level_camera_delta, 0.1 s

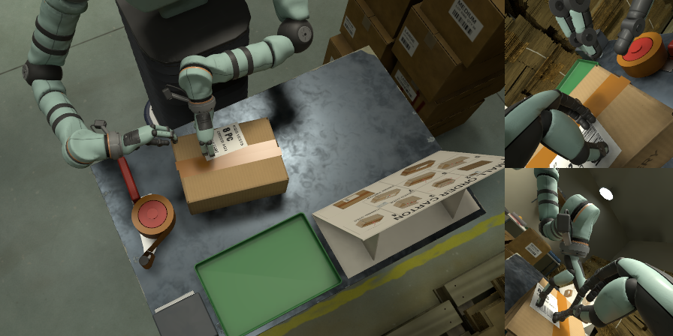R -179 1104 517, 69 71 14, 69 -70 14, 15, tips 13 25 104, 18 53 105, 3 53 105. L -96 1175 538, 1 100 -1, -25 1 97, 30, tips 13 -18 104, 17 -60 105, 3 -61 105. Base. Camera 2092, 2 93 37, 100 -2 0

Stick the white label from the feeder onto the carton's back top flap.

R500495498500500500508t500494500i500506500m500506500 L502493500500500500509t500508501i500493500m500493500 B500500500
